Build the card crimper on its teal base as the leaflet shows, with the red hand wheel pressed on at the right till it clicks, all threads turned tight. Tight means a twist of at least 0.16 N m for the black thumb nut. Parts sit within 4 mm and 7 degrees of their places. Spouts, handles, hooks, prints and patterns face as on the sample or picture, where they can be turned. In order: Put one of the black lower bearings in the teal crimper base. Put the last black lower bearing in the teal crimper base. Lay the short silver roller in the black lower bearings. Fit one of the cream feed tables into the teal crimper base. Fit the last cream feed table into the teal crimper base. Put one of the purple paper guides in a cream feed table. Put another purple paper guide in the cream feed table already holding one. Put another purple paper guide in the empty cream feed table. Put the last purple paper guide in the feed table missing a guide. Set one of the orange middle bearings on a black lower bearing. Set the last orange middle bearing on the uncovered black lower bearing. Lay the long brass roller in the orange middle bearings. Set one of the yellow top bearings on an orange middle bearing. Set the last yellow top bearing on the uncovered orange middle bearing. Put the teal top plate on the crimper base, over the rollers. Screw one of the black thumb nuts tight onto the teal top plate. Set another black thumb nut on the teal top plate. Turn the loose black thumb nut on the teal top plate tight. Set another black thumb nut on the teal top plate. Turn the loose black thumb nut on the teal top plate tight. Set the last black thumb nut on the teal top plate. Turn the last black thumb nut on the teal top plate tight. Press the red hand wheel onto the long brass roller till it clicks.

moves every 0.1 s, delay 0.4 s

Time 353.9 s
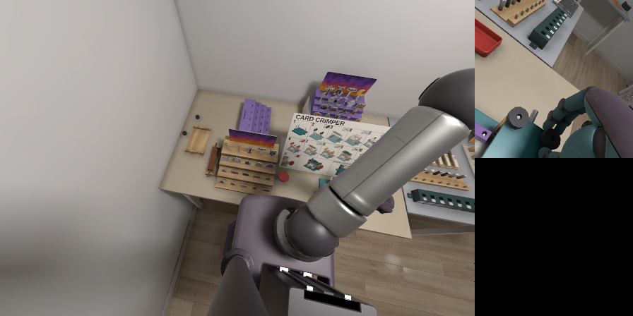C564 R640692290500600500598500480022t515530625i524565626m506569625r490540566l479539560e591556303

Rt503529487i497484494m500489495r500500497
Rt503530487l501501497
Rr500500497
Rr500500497l500500498
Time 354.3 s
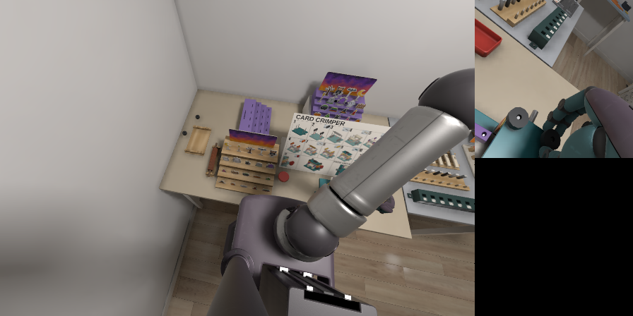C564 R640692289500600500598500480017t516532624i524563626m506565624r490540564l479539558e591556303

Rm499489496l500500498
Rr500501497l500500498
hold
R500499498500502500500l500501498
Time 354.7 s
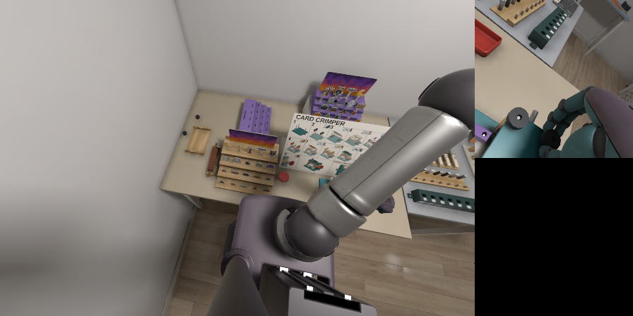C564 R640692289500600500598500480016t516533624i524563625m507565624r490540560l479540555e591556303

R500500497500512500500
R500500497500523500500r500501499
R499500496499530500500
R498501496499532501500
R499501497500532500500r499502499l500501499e409585594
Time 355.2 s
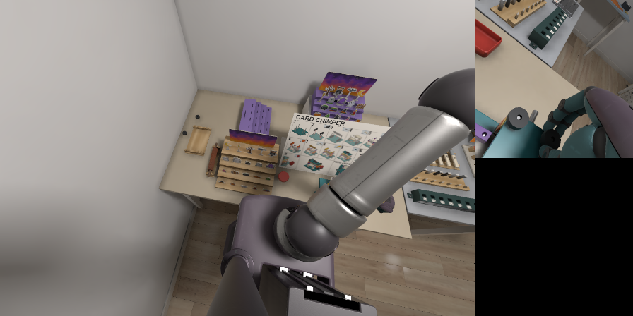C564 R640692289500600500598500480016t516533624i524563625m506565624r490541557l479540552e591556303

R500500499501533499500
R500499499501533498500
R500498498500529499500m500488495
R500500497500492501500e518476487
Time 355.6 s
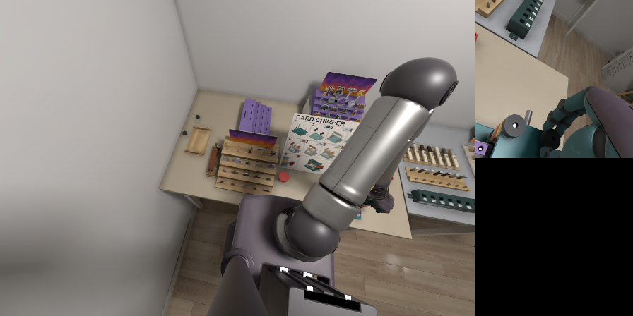C564 R640692289499600499590501456016t514533624i525563625m506564624r490542556l478541551e579563319

hold
Rt511528488
R499500497499490500500
hold
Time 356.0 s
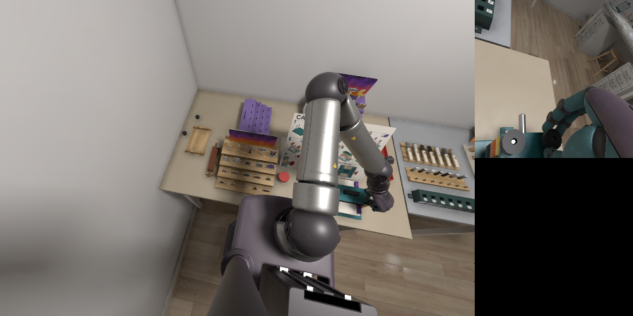C564 R641692289500600501571501430015t509534623i525561625m506565624r490543556l478542550e555590340

R500500500500502500500
hold
hold
hold
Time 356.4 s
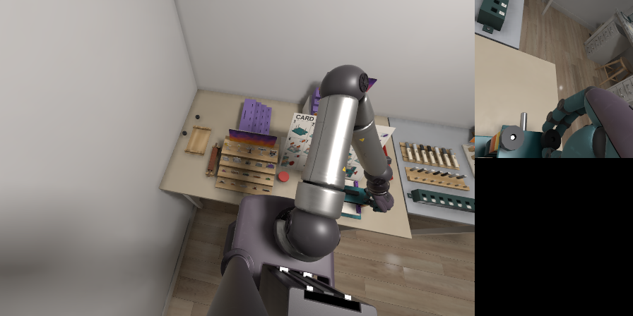C564 R640692290498600501580502440015t512533624i525561625m506564624r490543556l478542550e563578335

Rt506520493i498491497m500492497
Rt502505499i499498500m500498500
Rt500498500i500502500m500501500
Rt500496500i500504500m500503500
